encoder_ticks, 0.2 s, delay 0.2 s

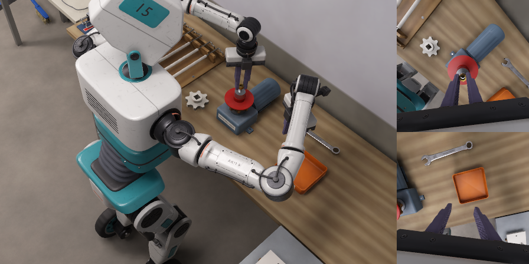R joints 103 76 -81 107 -80 110 -126, 388 -400 193, 0 0 -100, -35 -94 0, 61. L joints 120 -13 -104 63 125 -87 126, 422 -127 202, 0 0 -100, 81 -58 0, 18. Torso joints 359. Base. Camera -497 -899 1495, 41 44 -80, 75 -66 2
3224,2912,1122,3265,1137,3294,612,61,3413,1898,868,2765,3471,1061,3479,18,359,0,0,2048

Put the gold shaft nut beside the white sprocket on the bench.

3225,2911,1122,3264,1137,3296,612,61,3458,2016,909,3004,3469,1096,3417,0,357,0,0,2048
